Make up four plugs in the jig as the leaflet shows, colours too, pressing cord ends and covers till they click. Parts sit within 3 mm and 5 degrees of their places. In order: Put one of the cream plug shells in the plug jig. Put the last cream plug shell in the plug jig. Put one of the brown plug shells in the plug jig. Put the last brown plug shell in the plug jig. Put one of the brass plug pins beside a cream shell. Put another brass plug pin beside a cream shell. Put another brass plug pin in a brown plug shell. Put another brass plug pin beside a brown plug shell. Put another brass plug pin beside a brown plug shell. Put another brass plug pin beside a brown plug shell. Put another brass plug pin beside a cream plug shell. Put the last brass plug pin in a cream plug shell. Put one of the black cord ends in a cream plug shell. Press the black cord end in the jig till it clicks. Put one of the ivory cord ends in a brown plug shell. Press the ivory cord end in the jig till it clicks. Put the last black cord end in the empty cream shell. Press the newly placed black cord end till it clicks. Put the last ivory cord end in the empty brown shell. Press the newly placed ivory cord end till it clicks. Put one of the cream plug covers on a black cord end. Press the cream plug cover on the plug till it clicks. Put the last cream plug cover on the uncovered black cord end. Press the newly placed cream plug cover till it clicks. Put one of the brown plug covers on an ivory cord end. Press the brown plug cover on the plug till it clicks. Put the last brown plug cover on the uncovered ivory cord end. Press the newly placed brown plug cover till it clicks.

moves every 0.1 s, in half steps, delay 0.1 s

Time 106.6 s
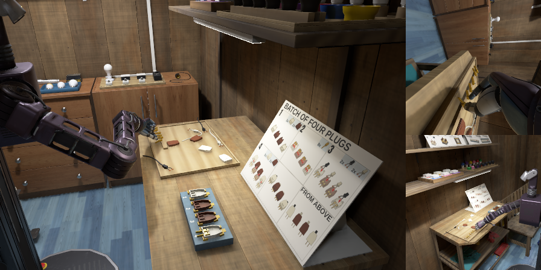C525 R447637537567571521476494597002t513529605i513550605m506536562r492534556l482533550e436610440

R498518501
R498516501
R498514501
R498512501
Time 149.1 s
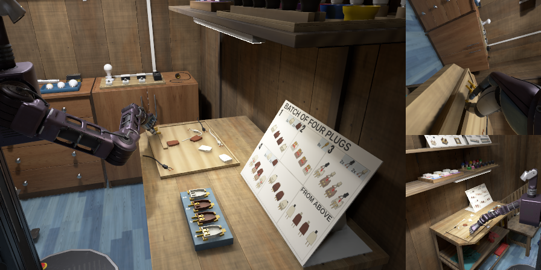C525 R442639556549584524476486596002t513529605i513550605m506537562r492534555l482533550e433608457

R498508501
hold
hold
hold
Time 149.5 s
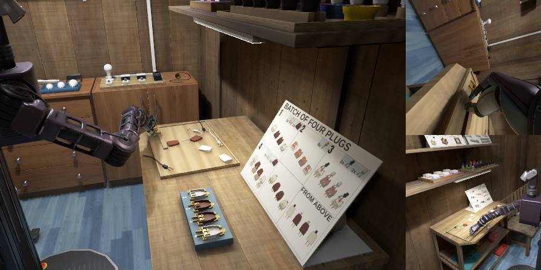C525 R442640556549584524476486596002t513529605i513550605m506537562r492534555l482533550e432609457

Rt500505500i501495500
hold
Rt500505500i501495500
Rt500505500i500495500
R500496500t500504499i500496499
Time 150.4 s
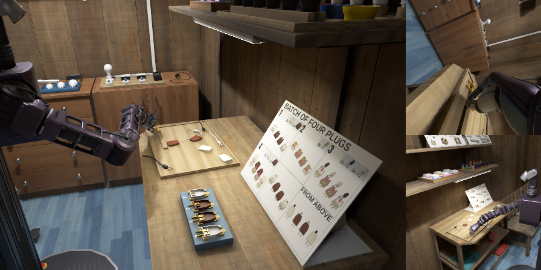C525 R442637556549584524476486596000t512535605i514545606m506537560r492534554l482533548e433608457

R498484501
hold
hold
hold
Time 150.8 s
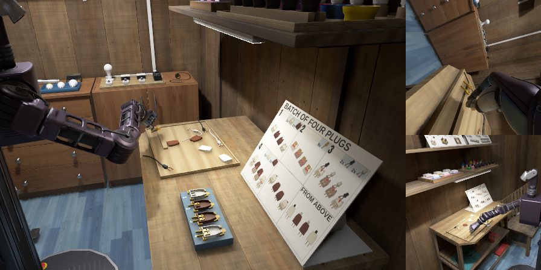C525 R442635556549584524476486596000t512535605i514545606m506537559r492534552l482533547e434607457

R500476494
R506456482
R519460445
R531478407
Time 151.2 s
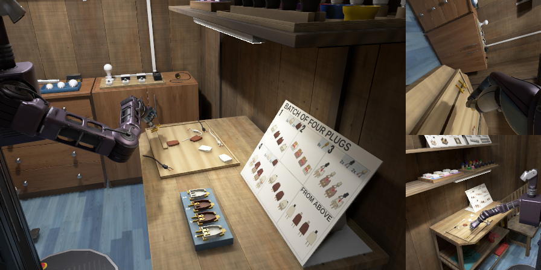C525 R444628551549584525476486596000t512535605i514545606m506537559r492534552l482533547e437604453

R541490380
R543496373e522484370
R543500373500502500500e511478371
R543500373
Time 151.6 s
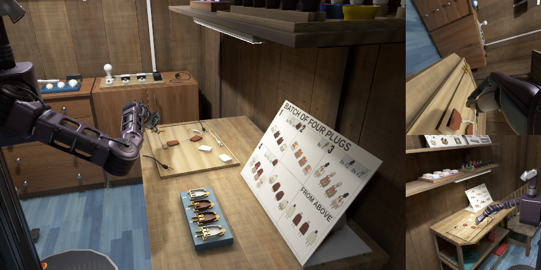C525 R451627529549583525476486596000t512535605i514545606m506537559r492534552l482533547e441603434

R544502370
R543502373
R542500371
R543500373t502505498
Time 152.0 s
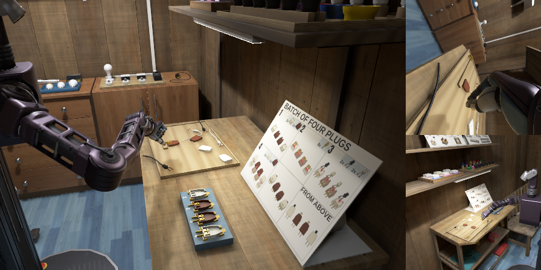C525 R461627502550583525477485596000t512535605i514545606m506537559r492534552l482533547e439596407

R543500373500502500500
R545500372
R545500372
R545500372
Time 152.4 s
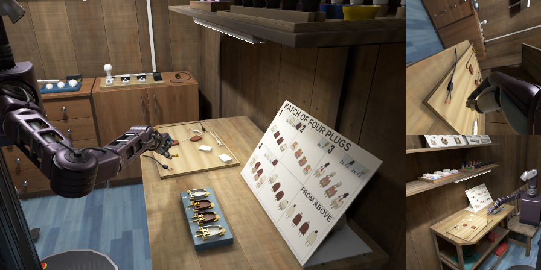C525 R470627476550583524478485596000t513534605i514544606m506537559r492534552l482533547e431585385

R543500373498502501500
R543500375
R542498377500500500500
R543498379
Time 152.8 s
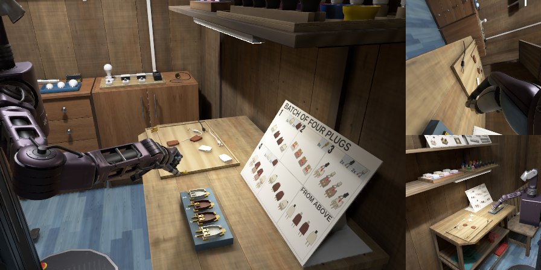C525 R480627449550583523479486597000t513534605i514544606m506537559r492534552l482533547e421576372

R539498388
R534502402500502500500
R526514425
R519526445
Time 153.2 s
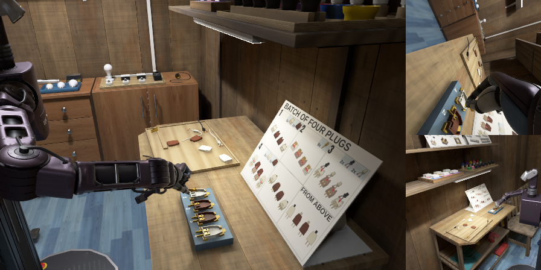C525 R487627426550583524479485597000t513534605i514544606m506537559r492534552l482533547e416573368

R509534473
R502534491
R499520502
R499506502t500505499
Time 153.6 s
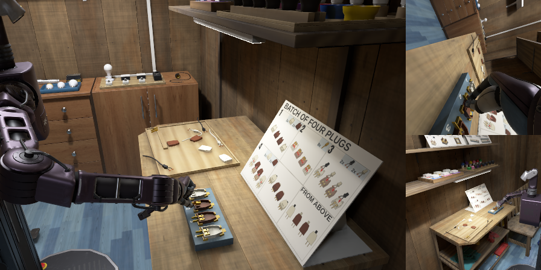C525 R489634421550583524479485597000t513534605i514544606m506537559r492534552l482533547e416576369

hold
hold
hold
hold
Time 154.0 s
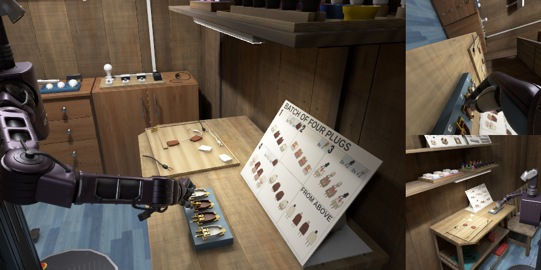C525 R489634421550583523480485597000t513534605i514544606m506537559r492534552l482533547e416576369

hold
R499498502
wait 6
R499500502505498495500
R496502501510498489500
R498504501508500492500
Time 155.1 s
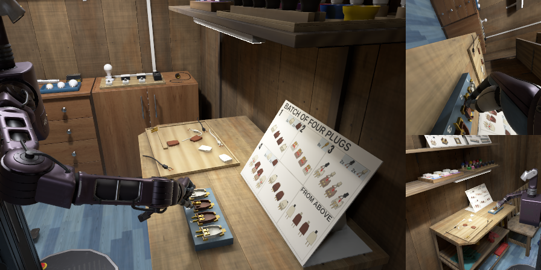C525 R489634421552582526478483596000t513534605i514544606m506537559r492534552l482533547e416576369

R498504501
R499506502
R499506502
R496506501
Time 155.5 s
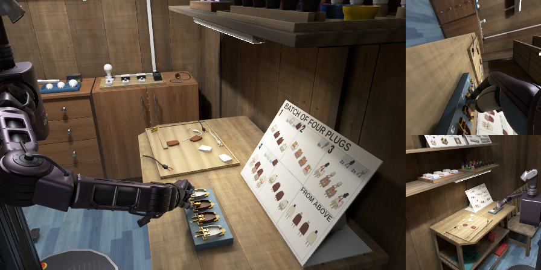C525 R489636421554580528478481596000t513534605i514544606m506537559r492534552l482533547e415577369

R496504501
R496502501
R498502501
R498504501
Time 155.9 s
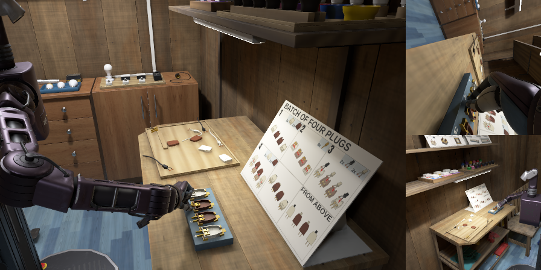C525 R489636421554580528478481596000t513534605i514544606m506537559r492534552l482533547e415577369

R501504502
R502500501496500509500
R502496501494498516500
R502496501495498514500
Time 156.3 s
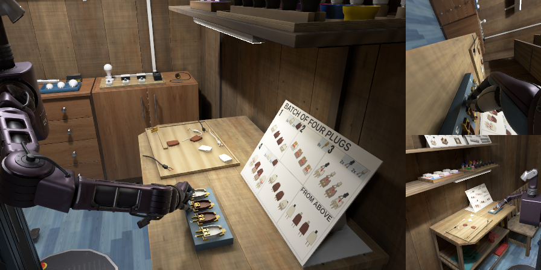C525 R489637421551582527479482596000t512534605i514544606m506537559r492534552l482533547e416578369

hold
hold
Rt501504499i500497499
R501496502t500501500i500499500
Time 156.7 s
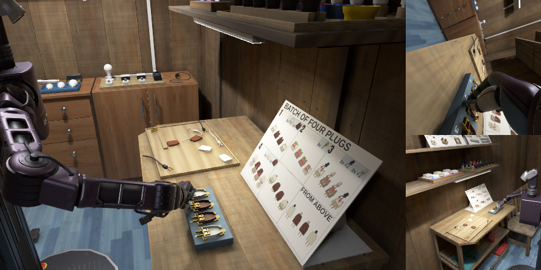C525 R489637421547584526479482596000t513534605i514544606m506537559r492534552l482533547e417578370

Rt500499500i500501500
R498496501t500497500i500504501
R498496501t500496499i500505500
hold
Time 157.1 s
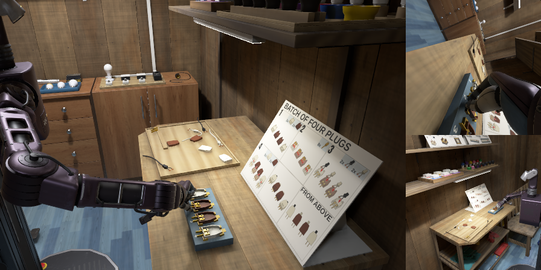C525 R489636421547584526479482596000t513531605i514545606m506537559r492534552l482533547e417578370

R499496502t500499500i499504500m500500501r500500501l500500501
Ri499503500m500500502r500500502
Rt500501500i499503499m500500503
Rr500500502l500500502
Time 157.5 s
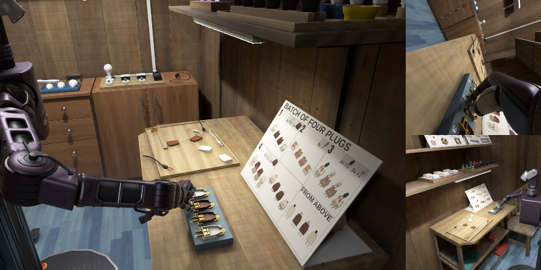C525 R489636421547584526479482596000t513530605i514545606m506536560r492534554l482533548e417578370

Ri500502499
R501496502i500501500
R501492502
R499486502m499500501
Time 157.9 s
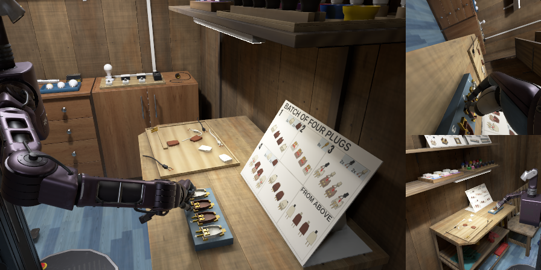C525 R489635421547584526479482596000t513531605i513548605m506537562r492534555l482533550e417578370

R498480501
R498482501
R499490502502500499500
hold
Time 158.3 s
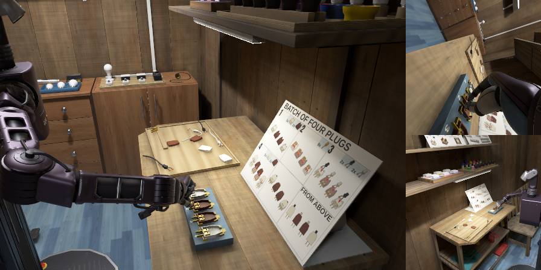C525 R489632421547584526479482596000t513531605i514548605m505537563r492534555l482533550e416576369

hold
R495480514t500498500i500502500
R490464532499500498500
R478468566499500496500e499482496
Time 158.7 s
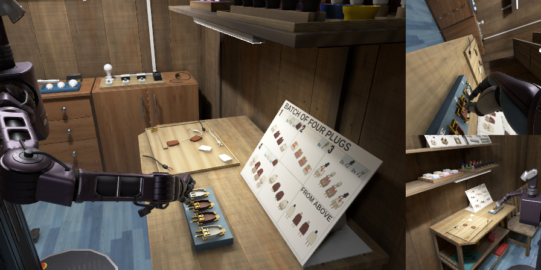C525 R489630422547584527479482596000t513530605i514548605m505537563r492534555l482533550e416576369

R470486597498500494500
R467496604498500494500
R472500588498500494500
R483498552
